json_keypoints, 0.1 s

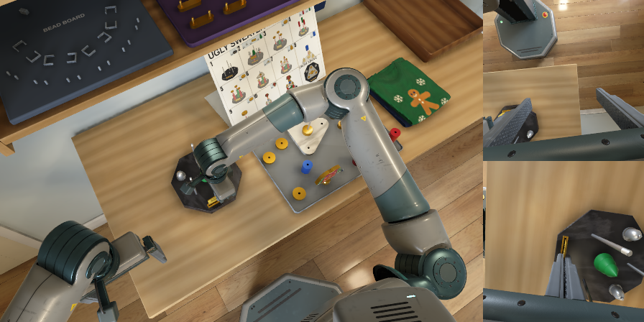R 538 24 64, -1 1 -100, 100 -3 -1, 2. L 405 298 312, 0 0 -100, 0 100 0, 128. Base. Camera 204 151 1054, 36 -22 -91, -55 -84 -1
{"right": {"points": [538.7, 22.9, 184.1, 526.7, 24.5, 64.2, 548.4, 23.8, 64.0]}, "left": {"points": [405.1, 298.1, 431.7, 404.8, 372.1, 311.7, 405.0, 224.1, 311.7]}, "base": [0.0, 0.0, 0.000]}

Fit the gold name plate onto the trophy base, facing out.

{"right": {"points": [536.7, 23.8, 182.2, 526.3, 25.2, 62.3, 546.6, 24.6, 62.2]}, "left": {"points": [405.1, 298.4, 431.5, 404.8, 372.5, 311.6, 405.0, 224.5, 311.5]}, "base": [0.0, -0.2, 0.000]}
